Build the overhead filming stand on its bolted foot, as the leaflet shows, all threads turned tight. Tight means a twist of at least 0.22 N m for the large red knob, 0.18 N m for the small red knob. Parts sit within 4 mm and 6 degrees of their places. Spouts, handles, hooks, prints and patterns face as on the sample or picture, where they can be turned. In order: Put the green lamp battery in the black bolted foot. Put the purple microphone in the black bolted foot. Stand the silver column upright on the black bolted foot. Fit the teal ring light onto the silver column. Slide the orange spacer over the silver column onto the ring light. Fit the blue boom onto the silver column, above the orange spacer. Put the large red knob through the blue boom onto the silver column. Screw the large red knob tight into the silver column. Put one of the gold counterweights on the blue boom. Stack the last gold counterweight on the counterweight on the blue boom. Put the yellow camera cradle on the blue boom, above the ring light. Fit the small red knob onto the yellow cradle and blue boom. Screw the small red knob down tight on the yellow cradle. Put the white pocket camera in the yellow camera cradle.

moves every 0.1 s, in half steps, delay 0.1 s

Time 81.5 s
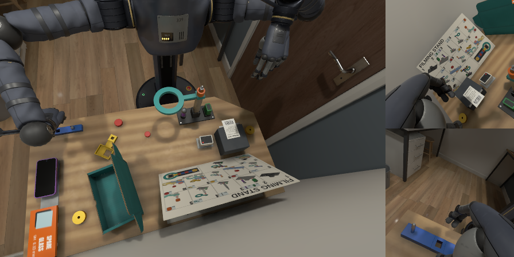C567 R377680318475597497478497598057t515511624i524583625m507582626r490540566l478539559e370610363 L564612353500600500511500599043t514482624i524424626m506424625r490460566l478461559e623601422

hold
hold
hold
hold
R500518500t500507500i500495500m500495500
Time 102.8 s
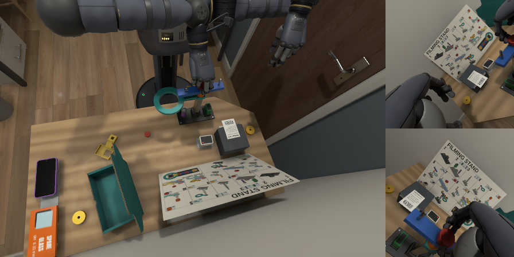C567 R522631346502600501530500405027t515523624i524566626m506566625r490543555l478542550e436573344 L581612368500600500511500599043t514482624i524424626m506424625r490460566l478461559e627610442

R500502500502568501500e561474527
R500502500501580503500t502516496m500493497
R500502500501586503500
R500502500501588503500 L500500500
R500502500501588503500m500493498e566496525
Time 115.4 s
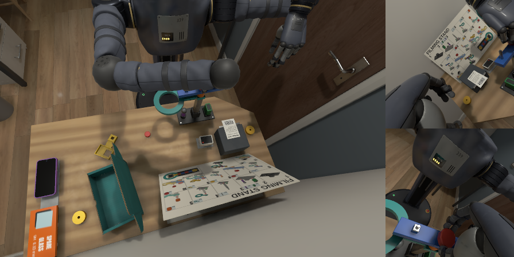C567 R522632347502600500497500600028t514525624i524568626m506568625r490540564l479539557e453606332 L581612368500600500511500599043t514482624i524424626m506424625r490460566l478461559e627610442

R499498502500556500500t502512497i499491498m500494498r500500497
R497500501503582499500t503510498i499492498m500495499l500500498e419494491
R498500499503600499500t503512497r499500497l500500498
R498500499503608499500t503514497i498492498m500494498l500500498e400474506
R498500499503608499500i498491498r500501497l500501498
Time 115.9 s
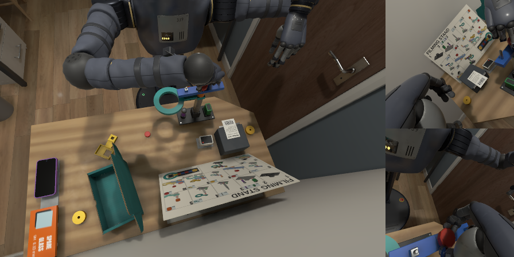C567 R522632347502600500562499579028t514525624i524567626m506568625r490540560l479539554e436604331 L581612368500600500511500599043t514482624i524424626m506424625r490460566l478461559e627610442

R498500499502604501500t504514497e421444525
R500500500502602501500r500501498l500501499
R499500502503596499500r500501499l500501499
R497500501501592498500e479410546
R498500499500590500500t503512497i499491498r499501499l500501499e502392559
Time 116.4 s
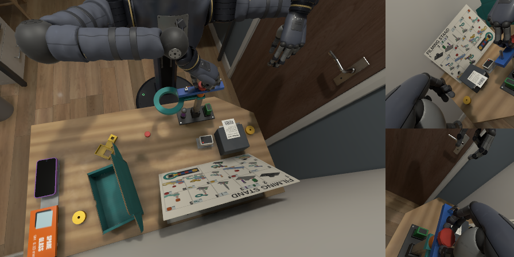C567 R522632347502600501600498496027t514525624i524568626m506568625r490541557l478541551e418589338 L581612368500600500511500599043t514482624i524424626m506424625r490460566l478461559e627610441

R500500500502590501500t503513497r499501499
R500500500502594501500t503514497e545406562
R500500500502598501500r500501499
R500500500502602501500t502512497e582424566
R500500500502606501500t502510498i498492498m500496499
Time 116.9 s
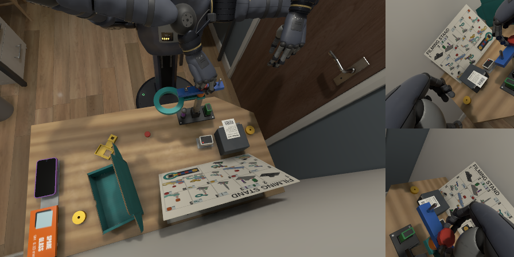C567 R522632347502600501561499421027t515525624i524568626m506568625r490543556l478542551e426563354 L581612368500600500511500599043t514482624i524424626m506424625r490460566l478461559e627610441

R500500500502608501500e602454561
R500500500502608501500
R500500500502608501500i499493498e599496533
R500500500504608501500e586530487
R500500500504606499500e571562447
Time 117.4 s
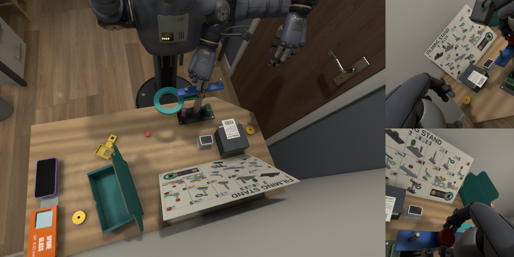C567 R522632347502600500464501407028t515525624i524567626m506568625r490543556l478542550e452553368 L581612368500600500511500599043t514482624i524424626m506424625r490460566l478461559e627610441

R501500498503606499500t503512497i499492498m500495498e559582431
R499500497502602501500t503514497i498491498e549586436
R498500499504590501500t503515496m500494498
R497500501503580503500t503513497m500495499e530514505
R497500501500560500500t503511498i499493498m500496499e525480533
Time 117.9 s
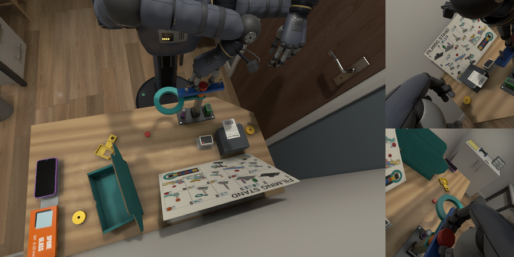C567 R522632346502600501404503472028t515525624i524567626m506567625r490543556l478542550e467571354 L582612367500600500511500599043t514482624i524424626m506424625r490460566l478461559e627610441

R500500500498528499500t503510498m500497499
hold
R499500497503500499500
hold
R500498500500500500500
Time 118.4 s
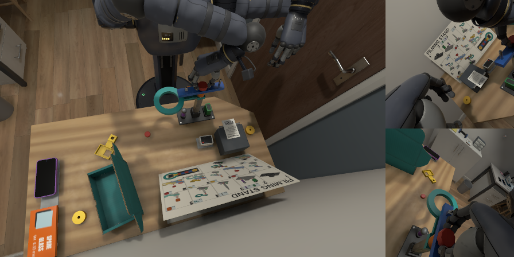C567 R522632346502600501400502492028t515524624i524567625m506567625r490543556l478542550e471569359 L581612368500600500511500599043t514482624i524424626m506424625r490460566l478461559e627610441

hold
R500500500500498500500t501505499i499497499m500498499
R498500499500494500500t499500500i500499500m500499500
R498500499500484500500t500498500i500501500m500501500e492506487
R500500500498468499500t500498500i500503500m500503500e486518472
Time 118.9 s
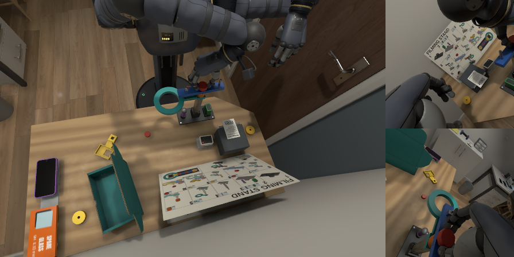C567 R522632346502600501401502488030t515523625i524568626m506568625r490543556l478542550e470569358 L581612368500600500511500599043t514482624i524424626m506424625r490460566l478461559e627610441

R500500500498444499500t500497500i500504500m500505500e477516474
R500500500498416499500t500495500i500506500m500506500r500499502l500499501
R499500502498398499500t500497500r500497503l501498505
R497498501498392499500r500498506l500499504e438480489
R498498499498392499500r500499504l501498504
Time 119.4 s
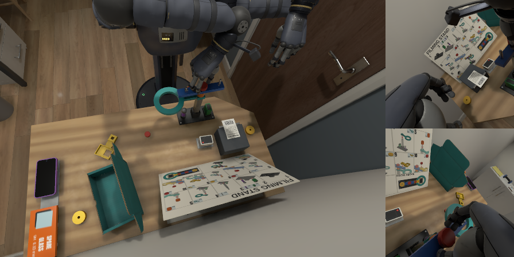C567 R522632347502600501432502426041t515518625i524575626m506574625r490541558l478540553e463570353 L582612368500600500511500599043t514482624i524424626m506424625r490460566l478461559e627610441

R500500500498392499500l501499504e419498477
R500502500498392499500r500500502l501499504
R497500501498392499500r500500502e406542454
R497500501498392499500r500500502
R498500499498392499500r500500502
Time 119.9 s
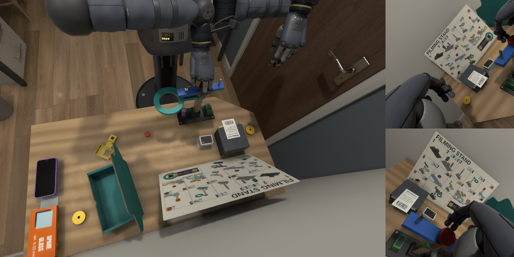C567 R522632347502600501528500404042t515518624i524575626m506575625r490540563l479539559e440573345 L581612368500600500511500599043t514482624i524424626m506424625r490460566l478461559e627610442

R500500500498394499500r500500502l500500501e414568467
R500500500498398499500r500500502
R500500500498402499500
R501502498499404497500
R501502498501406498500e496594472
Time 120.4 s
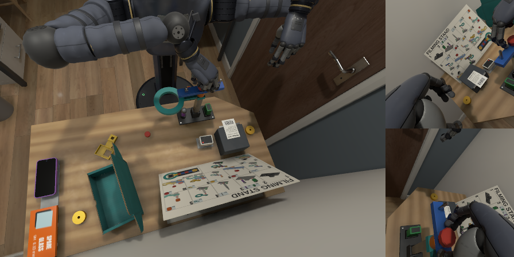C567 R522632347502600500595498469042t515518624i524575626m506575625r490540566l479539560e421591336 L581612368500600500511500599043t514482624i524424626m506424625r490460566l478461559e627610442

R501500498498402499500e529608469
R501500498497398501500
R500502500497394501500
R499500502498392499500
R500500500498390499500e587512498
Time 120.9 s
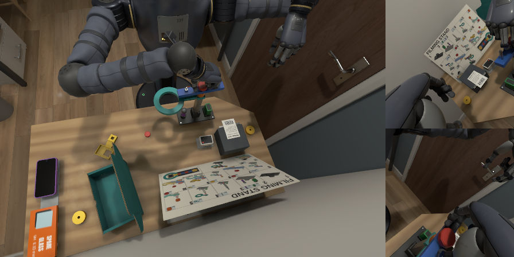C567 R522632347502600501581498559042t515518624i524575626m506575625r490540566l479539560e429613330 L581612368500600500511500599043t514482624i524424626m506424625r490460566l478461559e627610441

R500500500496390499500e593492504
R502500501496390499500e586460512
R502502501496396501500e573432521
R500498500497434501500e549446517
R500498500498474499500
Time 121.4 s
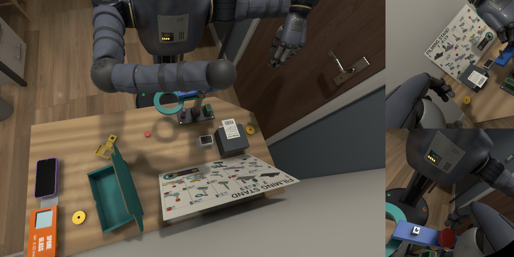C567 R522632347502600501497499600042t515518624i524575626m506575625r490540566l479539560e451608332 L582612368500600500511500599043t514482624i524424626m506424625r490460566l478461559e627610442

hold
hold
R498500499502502501500t500504500i500496500m500497500
R499500502502504501500t500505500i500494500m500495500
Rt500505500i500494500
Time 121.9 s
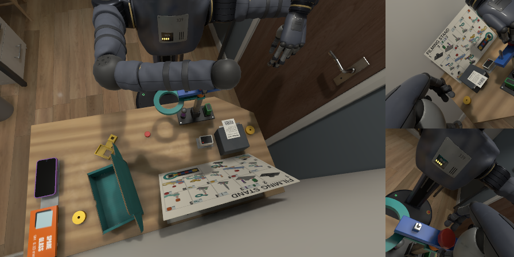C567 R522632347502600501492499600038t515520625i524573626m506573625r490540566l479539560e454606333 L581612368500600500511500599043t514482624i524424626m506424625r490460566l478461559e627610441

R500500500500502500500t500505500i500494500m500495500
R500500500500502500500t500505500i500494500m500495500
R500500500500504500500t500501500i500498500m500499500
R498500499500504500500t501506498i499497499m500499499r500500499l500501499
R498500499500508500500t501513497i499495498m500497498r500500497l501500497
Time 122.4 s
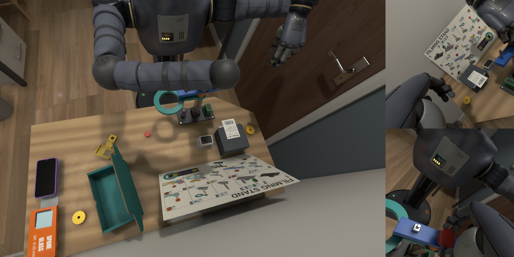C567 R522632347502600501495499600030t515523625i524568626m506569626r490540566l479539560e453606332 L581612368500600500511500599043t514482624i524424626m506424625r490460566l478461559e627610441

R500500500499528502500t502516496i499493498m500494498l501500497e476494497
R500500500502550501500t502514497r500500497l501501497
R498498499502576501500t503514497i499491498m500493498r500500497l501501497e425494491
R498498499502596501500r500500497
R498500499502606501500r500500497l500500498e398476504
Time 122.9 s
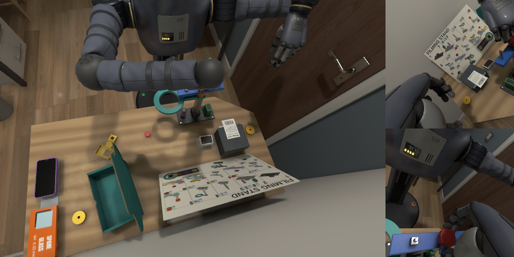C567 R522632346501600501540499592028t514525624i524567626m506568625r490540561l479540555e443605331 L582612368500600500511500599043t514482624i524424626m506424625r490460566l478461559e627610441

R497500501502608501500
R499500502502606501500r500501497l500500498e417446524
R500500500502602501500
R498500499500598500500
R498500499500594500500t504514497r499501499l500501499e475410547
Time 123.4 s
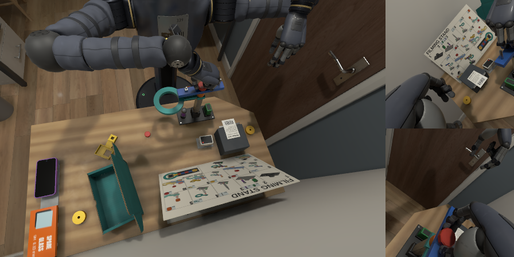C567 R522632347501600502598498518027t514525624i525567626m507568625r490541557l479540552e420594335 L581612368500600500511500599043t514482624i524424626m506424625r490460566l478461559e627610441

R500500500502590501500
R500500500501590503500
R498500499499592502500r500501499l500501499
R500500500499596502500e558410562
R500500500502602501500
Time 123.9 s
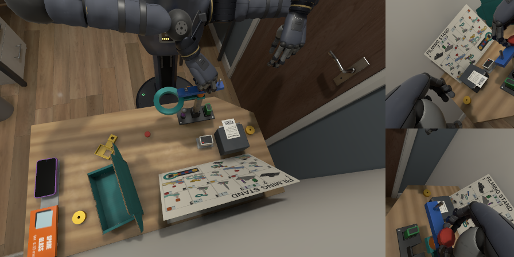C567 R522632347502600501578499438027t515525624i525567626m507568625r490542556l478541551e421570349 L581612368500600500511500599043t514482624i524424626m506424625r490460566l478461559e627610441

R500500500502606501500e592432567
R500500500501606503500
R500500500501608503500e603464558
R500500500502608501500
R500500500502608501500e588520500
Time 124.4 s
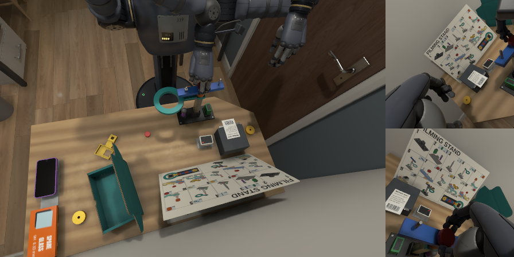C567 R522632347502600501490501401027t516525624i525567626m506567625r490542556l478542551e446554365 L581612368500600500511500599043t514482624i524424626m506424625r490460566l478461559e627610441

R500500500502606501500e575558454
R501500498504606501500e565578434
R499500497504606501500e554584435
R498500499501602503500
R497500501501594503500e537520503
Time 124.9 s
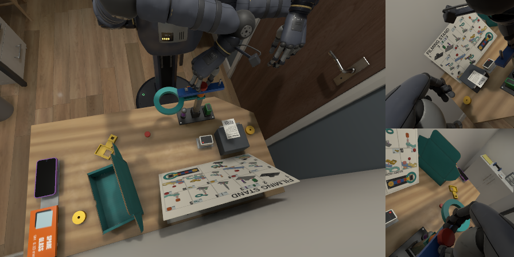C567 R522632347502600501411503455027t515525624i525567626m506567625r490542556l478542551e465568356 L581612367500600500511500599043t514482624i524424626m506424625r490460566l478461559e627610441

R498500499502566501500e524492522
R498500499500528500500
hold
hold
R498500499501496498500t502513497i498492498m500496499r500501500
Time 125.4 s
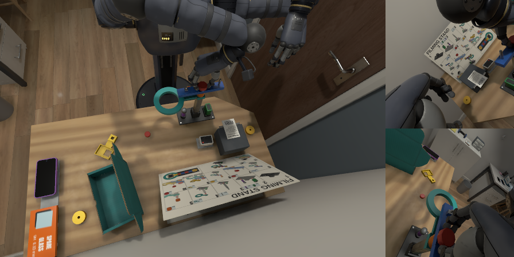C567 R522632347502600501400502492027t515525624i525567626m506567625r490542556l478542551e471569358 L581612368500600500511500599043t514482624i524424626m506424625r490460566l478461559e627610442

R500500500500490500500t501506499i499497499m500498499e494506492
R500500500500474500500t500499500i500501500m500501500r500499500e490516478
R498500499500456500500t500498500i500502500m500502500r500499500e482520471
R498500499499430497500t499497500i500502500m500503500
R500500500499406497500t499497500i500503500m500504500
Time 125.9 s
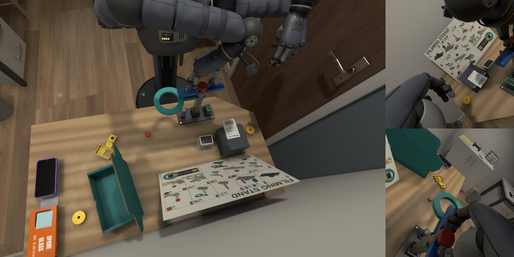C567 R522632347502600501406502467032t516522625i524569626m506569625r490542556l478542551e468571355 L581612368500600500511500599043t514482624i524424626m506424625r490460566l478461559e627610442

R500498500498394499500t499495500i500506500m500505500r500499502l500499501
R500498500496392499500t500497500r500499506l501498505e435482488
R498500499498392499500r500499505l500499504
R497500501498392499500i499500500l500499503e414506473
R499500502499392497500r500500502l500500502
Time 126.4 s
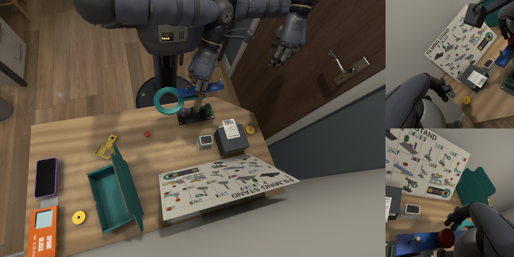C567 R522632347501600501477502403042t515518625i524575626m506575625r490541561l478540555e453569350 L581612368500600500511500599043t514482624i524424626m506424625r490460566l478461559e627610442

R500500500499392497500r500500502
R498500499498392499500r500500502l501500502
R498500499498392499500r500500502
R498500499499396497500r500500502l500500502
R499502497501400498500r500500502
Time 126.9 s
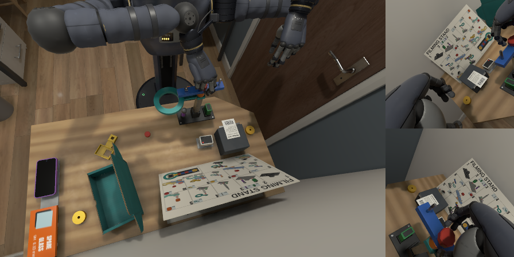C567 R522632347501600501571499430042t515518625i523575626m506575625r490541564l479540558e428581340 L581612368500600500511500599043t514482624i524424626m506424625r490460566l478461559e627610441

R501502498500404500500
R503500499498406499500
R502500501499404497500l501499501
R500502500499402497500
R498502499498400499500
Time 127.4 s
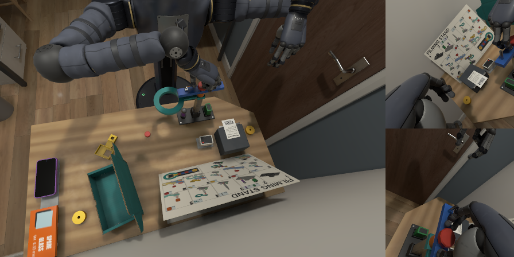C567 R522632347502600501599498512042t515518625i523575626m506575625r490541566l479539559e420602333 L581612368500600500511500599043t514482624i524424626m506424625r490460566l478461559e627610441

R501500498498396499500
R502500501498392499500
R502500501498390499500
R500500500498390499500e599500506
R500502500496390499500e588460515
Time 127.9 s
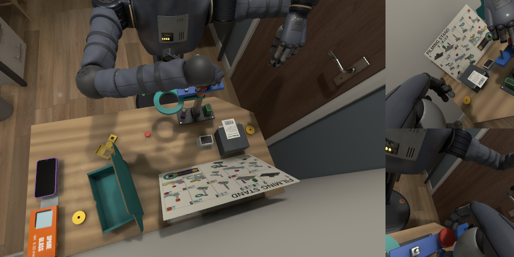C567 R522632347502600502544498590042t515518625i523575626m506575625r490541566l479539560e440614329 L581612368501600500511500599043t514482624i524424626m506424625r490460566l478461559e627610441

R499500502496408499500e567440519
R499498502498450499500
hold
hold
hold
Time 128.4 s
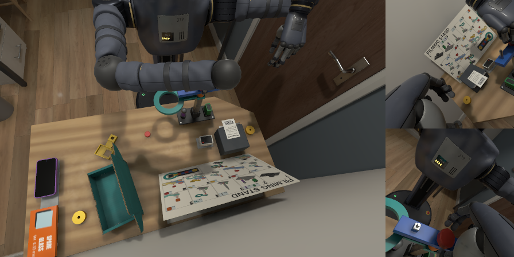C567 R522632347502600502492498600042t515518625i523575626m506575625r490541566l479539560e454607332 L581612368500600500511500599043t514482624i524424626m506424625r490460566l478461559e627610442

hold
R502500501497502501500t500503500i500496500m500498501
R502498501t500506500i500494500m500496501
Ri500494500m500495500
R499500502498502499500t500505500i500494500m500494500
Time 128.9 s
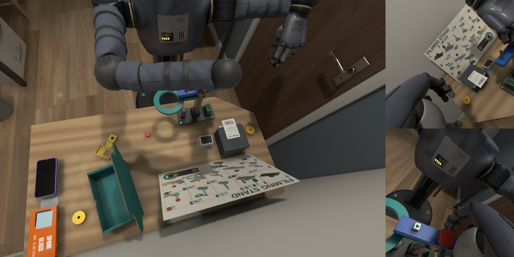C567 R522632347502600501493499600034t515522625i523570626m506572626r490541566l479539560e454606333 L581612368500600500511500599043t514482624i524424626m506424625r490460566l478461559e627610441

Rt500502500i500494500m500494500
R500500500500504500500t499500500i500499500m500494500
R500500500500506500500t500503499i500497499m500499499
R500500500500510500500t500510498i500495498m500498498r500500499l500500499e490494499
R498500499502526501500t501515497i499493498m500496498r500500497l500500497e474494496
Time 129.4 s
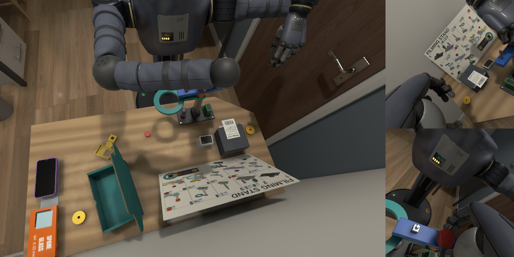C567 R522632347502600500497500600030t515522625i524567626m507567626r490541566l479539560e453606332 L581612368500600500511500599043t514482624i524424626m506424625r490460566l478461559e627610442

R498500499502548501500t502515497i499492498m500494498l501500497
R498500499500576500500r500500497
R500500500500596500500t504515497m499493498r500500497l501501497e407484496
R498500499503606499500t504516496i498491498
R497500501503608499500r500500497l500500498
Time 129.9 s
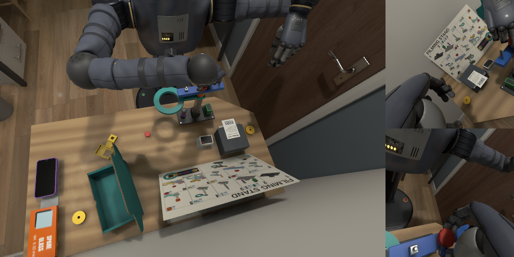C567 R522632347501600500557500582027t514524624i524566626m506566625r490540561l479539555e438604331 L581612368500600500511500599043t514482624i524424626m506424625r490460566l478461559e627610441

R499500502503606499500r500500497l500500498e416450522
R500500500501604498500
R500500500500598500500
R499500502502592501500r499501498l500501499e477410545
R499500502503590499500
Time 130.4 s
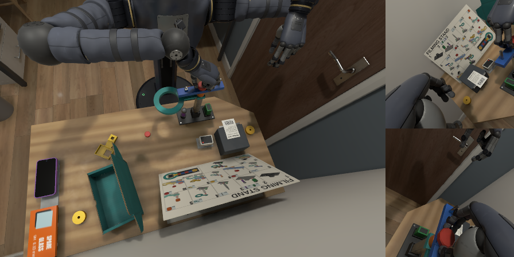C567 R522632347501600500600499501027t515524624i524567626m506566625r491540558l479540553e419590337 L581612368500600500511500599043t514482624i524424626m506424625r490460566l478461559e627610441

R500500500500590500500e518394562
R500500500500592500500r500501499l500501499
R500500500502596501500e561410565
R502500501502602501500
R502500501502606501500r500502499
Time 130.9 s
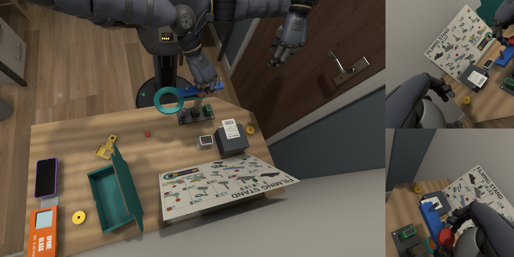C567 R522632347502600500565499424027t515524624i524567626m506566625r490542556l478541551e425564353 L581612368500600500511500599043t514482624i524424626m506424625r490460566l478461559e627610442

R502500501502608501500e601452565
R500500500502608501500
R499500502502608501500e599494533
R501500503502608501500e588530488
R502500501502608501500e576562451
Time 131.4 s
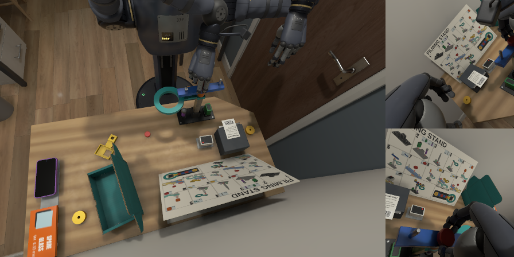C567 R522632347502600500471500404027t515524624i524567626m506566625r490543556l478542551e451553368 L581612368500600500511500599043t514482624i524424626m506424625r490460566l478461559e627610441

R500500500504608499500e565580432
R500500500504606499500e554586435
R499500502502594501500
R499500502502582501500
R499500502502568501500e526486529
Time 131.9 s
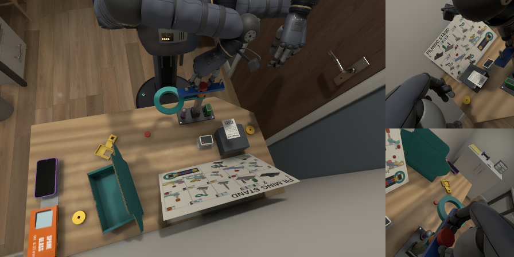C567 R522632347502600500405501468027t515524624i524567626m506566625r490543556l478542551e468571355 L581612367500600500511500599043t514482624i524424626m506424625r490460566l478461559e627610441

R498500499502538501500e516474534
R500500500501512498500
hold
hold
hold
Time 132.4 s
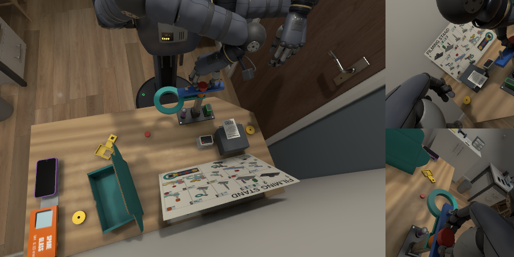C567 R522632347502600500400502492027t515524624i524567626m506566625r490543556l478542551e471568359 L581612368500600500511500599043t514482624i524424626m506424625r490460566l478461559e627610441

hold
R500500500500496500500t501509498i499494498m500496498
R500500500500490500500t500502500i500499500m500499500e497506491
R500500500500476500500t500499500i500501500m500501500e488514477
R498500499498456499500t500498500i500503500m500503500e482518471
R498500499498428499500t499497500i500504500m500504500
